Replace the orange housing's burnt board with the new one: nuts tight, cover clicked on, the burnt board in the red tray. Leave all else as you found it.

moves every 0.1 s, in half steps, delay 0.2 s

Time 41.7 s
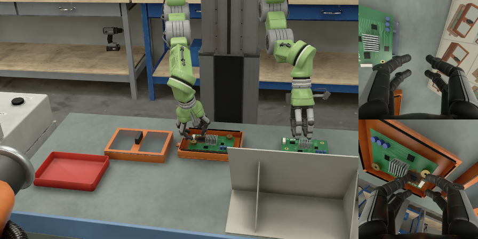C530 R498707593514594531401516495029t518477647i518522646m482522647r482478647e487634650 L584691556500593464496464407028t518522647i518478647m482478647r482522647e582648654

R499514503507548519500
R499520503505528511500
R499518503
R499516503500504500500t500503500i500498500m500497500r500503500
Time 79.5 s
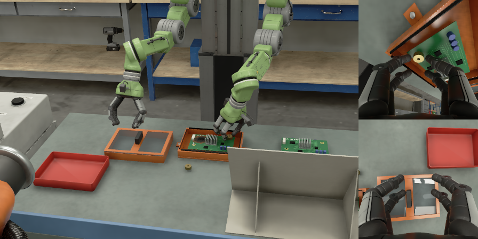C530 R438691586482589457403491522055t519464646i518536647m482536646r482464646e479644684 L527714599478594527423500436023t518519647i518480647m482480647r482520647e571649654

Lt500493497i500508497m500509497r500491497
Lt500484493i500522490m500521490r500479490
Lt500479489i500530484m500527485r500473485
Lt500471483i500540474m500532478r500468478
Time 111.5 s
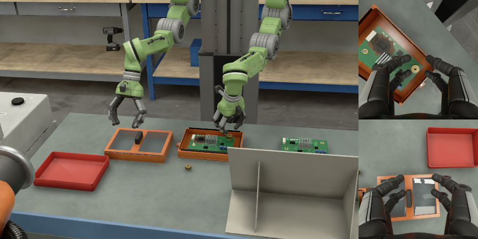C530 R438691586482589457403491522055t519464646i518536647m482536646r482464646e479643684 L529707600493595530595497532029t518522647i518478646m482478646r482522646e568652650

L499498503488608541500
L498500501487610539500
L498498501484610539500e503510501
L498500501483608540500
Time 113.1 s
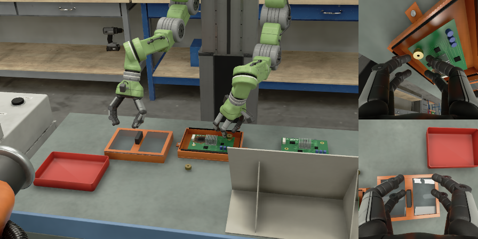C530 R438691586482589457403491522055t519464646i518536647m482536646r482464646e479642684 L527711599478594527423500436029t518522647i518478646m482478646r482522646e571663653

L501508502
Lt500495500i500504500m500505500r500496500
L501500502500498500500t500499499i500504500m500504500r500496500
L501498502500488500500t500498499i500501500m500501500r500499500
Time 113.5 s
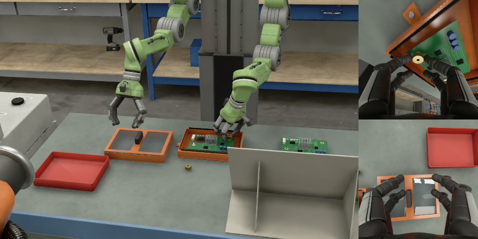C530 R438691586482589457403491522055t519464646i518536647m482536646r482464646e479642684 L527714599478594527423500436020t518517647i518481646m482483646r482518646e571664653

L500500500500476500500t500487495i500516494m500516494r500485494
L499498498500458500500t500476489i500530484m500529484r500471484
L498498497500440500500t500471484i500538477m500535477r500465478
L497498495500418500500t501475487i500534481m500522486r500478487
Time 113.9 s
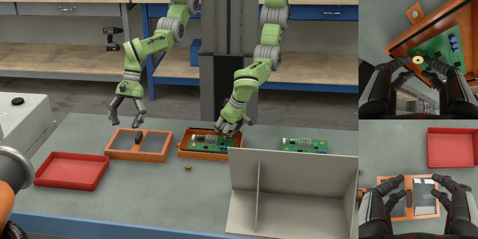C530 R438691586482589457403491522055t519464646i518536647m482536646r482464646e479642684 L526714599474594523435500424016t518515646i518483646m482495642r482506642e572665655

L498498494499402498500t501477489i500531484m500519490r500481490
L500498493497396499500t501479490i500529486m500517491r500483492
L503498493498396501500t500480491i500528487m500516492r500484492
L505498492500394500500t500481491i500526488m500514492r500486493
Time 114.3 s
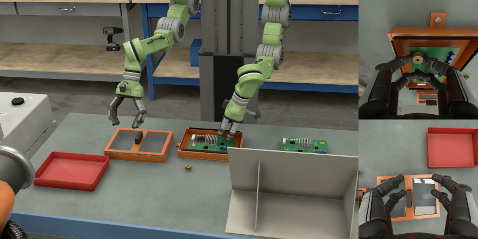C530 R438691586482589457403491522055t519464646i518536647m482536646r482464646e479642684 L525714596466594498505500400015t519514646i518483645m482495642r482506642e576668666

L506498494500394500500t500482492i500524490m500513494r500487494
L507498496500394500500t500483493i500522491m500511495r500489495
L507500496500396500500t500484494i500521492m500510496r500490496
L508500497500396500500t500485494i500519492m500509496r500492496
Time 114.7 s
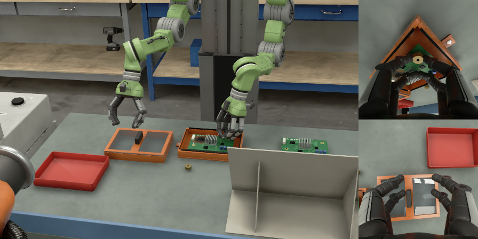C530 R438691586482589457403491522055t519464646i518536647m482536646r482464646e479642684 L527714593477594475573500432015t518515646i518483646m482495642r482506642e579668674

L509498499500394500500t500487495i500517493m500507497r500494497
L510500501500394500500t500489495i500514494m500504498r500496498e482500483
L508500502500394500500t500490496i500512496m500502499r500498500
L509500503500394500500t500491497i500510497m500501500r500499500
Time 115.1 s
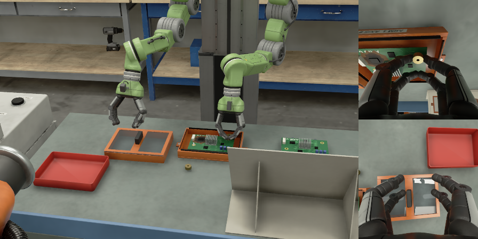C530 R438691586482589457403491522055t519464646i518536647m482536646r482464646e479642684 L529714592497594466600500492016t518515647i518483646m482495643r482507643e578667674

L509498506500394500500m500501500
L507498507500394500500
L507500507502396499500r500499500
L505500508502396499500t501492497i500508497m500499500r500501500
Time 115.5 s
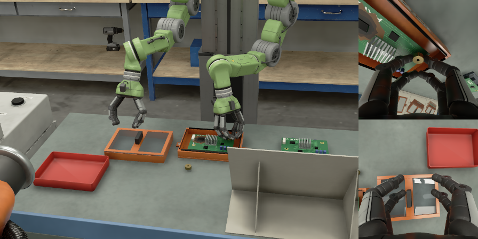C530 R438691586482589457403491522055t519464646i518536647m482536646r482464646e479642684 L532714593521594473577501564017t518516647i518483646m482493644r482507643e571664666

L504498509500394500500t501493498i500506498m500498501r500502501
L502498511500394500500t501494498i500505499m500497501r500503501
L500498512500394500500m500497501r500503501
L499498510503394501500t500494498i500504499r500503501e480462454
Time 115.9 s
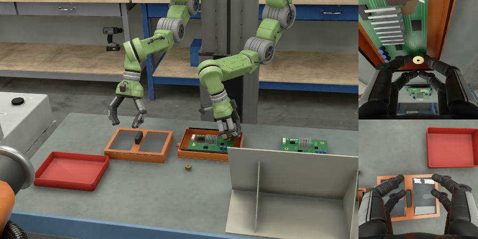C530 R438691586482589457403491522055t519464646i518536647m482536646r482464646e479642684 L533714596534594496511501599017t518516647i518483646m482492644r482509644e563657657

L498498511503394501500
L497498509500396500500i500505498r500501500
L495498508500396500500t500493498i500506498m500501500r500499500
L495498508501404502500t501493497i500507497r500498499
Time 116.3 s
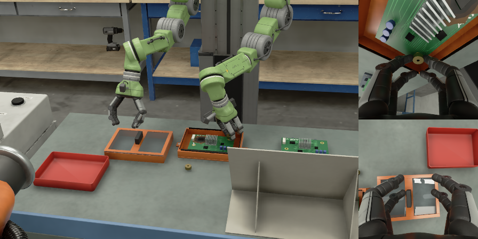C530 R438691586482589457403491522055t519464646i518536647m482536646r482464646e479642684 L532714599527594520439500580017t518516647i518483646m482490645r482511645e560648649

L494496506501418502500t501492497i500508497m500502499r500497499
L496496505500438500500t500493497r500498499
L498496504500458500500
Re499502498 L499492503500478500500t500493497i500509497m500501499e505482497
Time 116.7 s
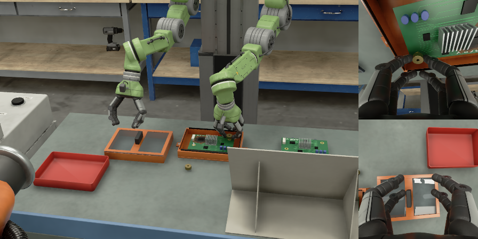C530 R438691586482589457403491522055t519464646i518536647m482536646r482464646e479642684 L530713600510594532405500531017t519515647i518482646m482491644r482509644e563643646

L501484502500492500500t500492497i500510497m500502499r500498499
L501474502t500491497i500512496m500504499r500497499
L501470502t500490496i500514495m500505498r500495498
L501468502
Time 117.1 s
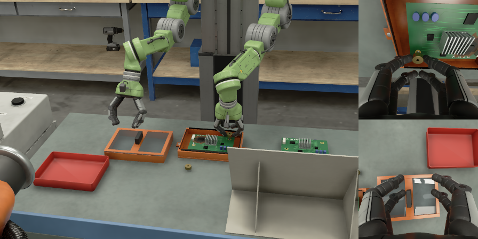C530 R438691586482589457403491522055t519464646i518536647m482536646r482464646e479642684 L530709600507594533402500521017t518515647i518482646m482493643r482508643e563640646

L501470502i500512496m500502499r500497499
L501480502t500492497i500511497m500501500r500499500
Li500510497m500500501
Lt500493497r500501500
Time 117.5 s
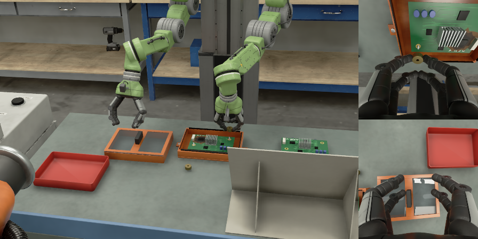C530 R438691586482589457403491522055t519464646i518536647m482536646r482464646e479642684 L530705600507594533402500521017t518515647i518482646m482494643r482508643e564637646

Lt500494498i500509497m500499500
Re500488500 L506500501t500495498i500508497m500498500r500502500
L521498499i500507498m500497501r500502501
L542498495m500498501e516492502
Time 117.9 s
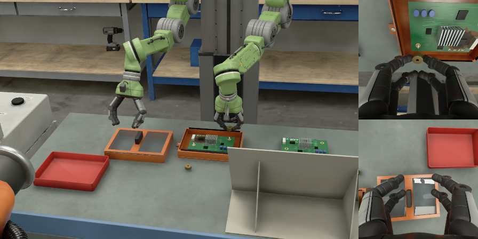C530 R438691586482589457403491522055t519464646i518536647m482536646r482464646e479642684 L531705600507594533402500521017t518515647i518482646m482492644r482509644e564636646

Re499498498 L568500492t500492497i500511496m500502499r500497499e527490504
L590500488t500491497i500513496m500504498e533498507
L598506487m500505498r500495498
L592514488i500512496m500503499r500498499
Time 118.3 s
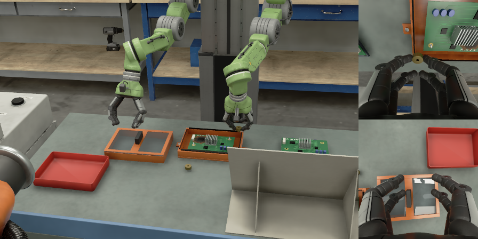C530 R438691586482589457403491522055t519464646i518536647m482536646r482464646e479640684 L543705598507594533402500521017t518515647i518482646m482493644r482508643e569635648

L564536492t500492497i500511496m500501500r500499500
L534558497t500493498i500509497m500499501r500501501
L512556500t500494498i500508497m500498501r500502501
L503540501t500495498i500506498m500497501r500503501
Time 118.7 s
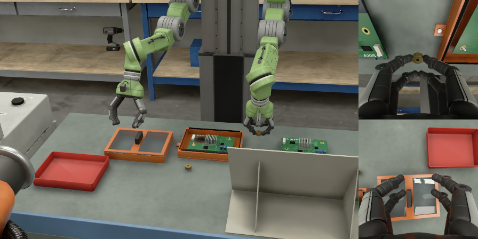C530 R438691586482589457403491522055t519464646i518536647m482536646r482464646e479641684 L558712596507594534402499521017t518515647i518482647m482493644r482508644e573640648

L498526501t500496498i500505498m500496501r500504501
L499520503t500497499i500504499m500496502r500504502
L499510503i500505499m500497501r500503501
Lt500493498i500510497m500503499r500497499
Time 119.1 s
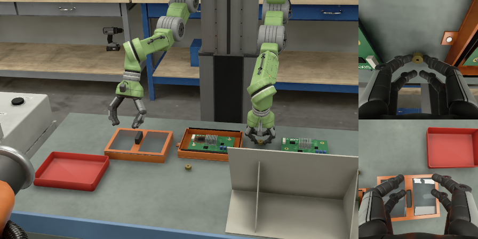C530 R438691586482589457403491522055t519464646i518536647m482536646r482464646e479641684 L558720596507594534402500521018t518515647i518482647m482489645r482512645e573643647

Lt500492497i500511496m500505498r500495498
hold
Lt500495499i500507498m500501500r500499500
Lt500498500i500502500m500498501r500502501
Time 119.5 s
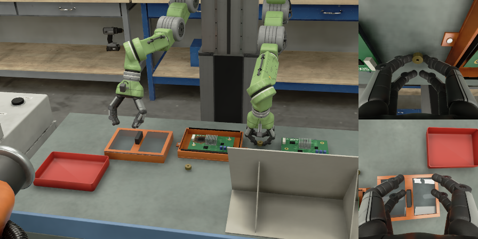C530 R438691586482589457403491522055t519464646i518536647m482536646r482464646e479641684 L558720596507594533402500521017t518515647i518482646m482492644r482508644e573643648

Lt500501500i500499500m500497501r500503501
Lt500502500i500499500m500496501r500504501
Lt500503499i500498499m500496500r500504500
Lt500503500i500497500m500496500r500504500
Lt500507500i500494500m500492500r500507500
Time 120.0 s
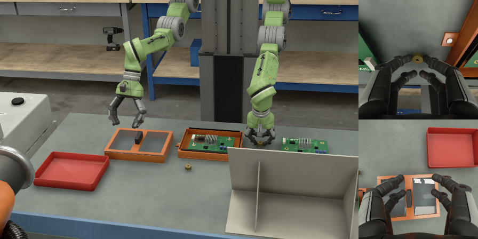C530 R438691586482589457403491522055t519464646i518536647m482536646r482464646e479641684 L558720596507594533402500521019t518516647i518481647m482490645r482511645e573643648

Lt500509500i500491500m500490501r500509501
Lt501509500i500491500m500491501r500509501
Lt501506499i500492500m500494501r500506501
R504498502 L501498502t501503500m500496501
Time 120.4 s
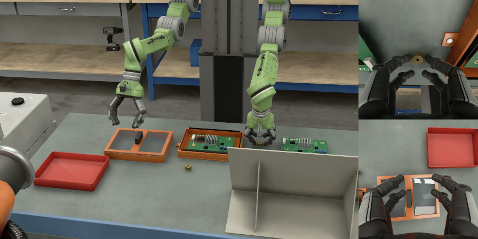C530 R438691586482589457403491522055t519464646i518536647m482536646r482464646e479641684 L558720596507594533402500521033t518524647i518475646m482481645r482519645e573643648

R521500503e506512506 L501480502t500500501i500499501r500502501
R540500503497500499500e510520512 L501458502t500497501i500504501
R567502504e516514521 L504430500i500504500e500484500
R590500507498500497500 L514414496497500502500t500502499i500501499m500495500r500505500
